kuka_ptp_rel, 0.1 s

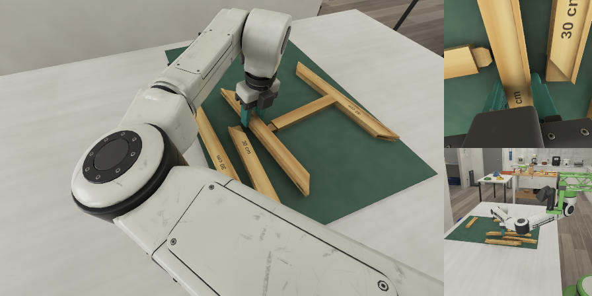R joints -44 77 87 91 -77 -93 125, 824 -35 26, 0 0 -100, -15 99 0, 36. Torso joints 434. Base. Camera 509 171 428, 52 -19 -83, -34 -94 0

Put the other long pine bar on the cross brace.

PTP_REL {A1 0.20, A2 -0.22, A3 0.12, A4 -0.18, A5 0.22, A6 0.15, A7 -0.04}
GRIP(0.8)
